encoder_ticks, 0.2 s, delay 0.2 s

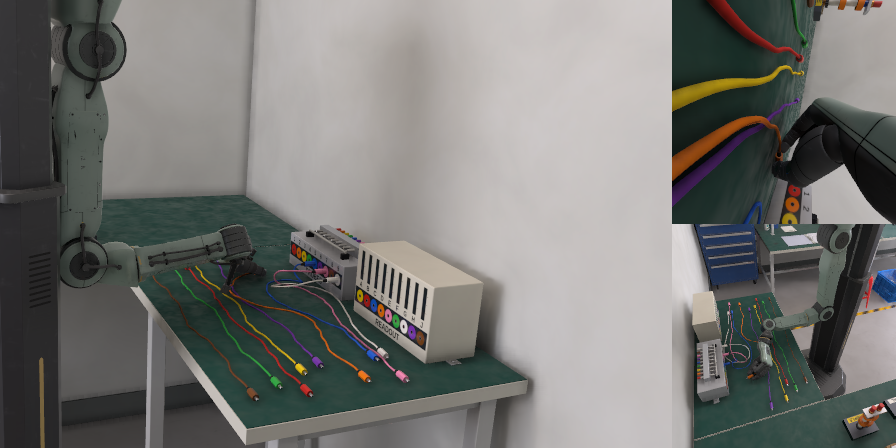R joints 21 -8 104 59 -61 -136, 581 -13 13, 85 -10 -53, 14 99 5, 7, tips 18 38 149, 21 75 150, 8 53 90, -13 48 80. Torso joints 640. Base. Camera -918 -1265 663, 80 54 -26, 58 -81 8
2286,1953,3237,2724,1350,501,7,18,38,149,21,75,150,8,53,90,-13,48,80,640,0,0,2048

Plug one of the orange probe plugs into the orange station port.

2285,1954,3234,2723,1350,502,0,20,47,147,23,63,148,8,52,88,-13,48,78,639,0,0,2048
